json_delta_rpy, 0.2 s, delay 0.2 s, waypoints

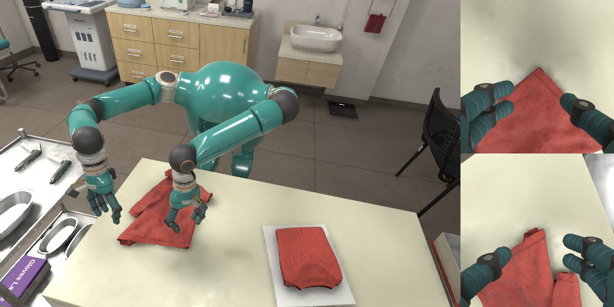R 651 -192 887, 20 11 -97, -37 -91 -18, 53, tips 0 -35 146, 12 34 147, -12 34 147. L 609 28 869, 9 2 -100, 80 -60 6, 47, tips 0 32 145, 12 -32 147, -12 -32 147. Base. Camera 1054 224 1545, -75 -14 -64, -22 97 5

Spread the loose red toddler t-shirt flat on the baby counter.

{"right": {"position": {"x": -8.5, "y": -16.8, "z": 17.4}, "rotation": {"roll": 5.7, "pitch": 0.5, "yaw": -8.1}, "thumb": {"thumb_x": 0.0, "thumb_y": 1.1, "thumb_z": 0.1}, "index": {"index_x": 0.0, "index_y": -0.3, "index_z": 0.1}, "middle": {"middle_x": 0.0, "middle_y": -0.3, "middle_z": 0.0}}, "left": {"position": {"x": -1.4, "y": -10.0, "z": -12.2}, "rotation": {"roll": -0.8, "pitch": 3.1, "yaw": 15.4}, "index": {"index_x": 0.0, "index_y": 1.3, "index_z": -0.1}, "middle": {"middle_x": 0.0, "middle_y": 1.3, "middle_z": -0.1}}, "base": {"forward": 0.3, "left": 0.2, "turn_left": 0.0}}
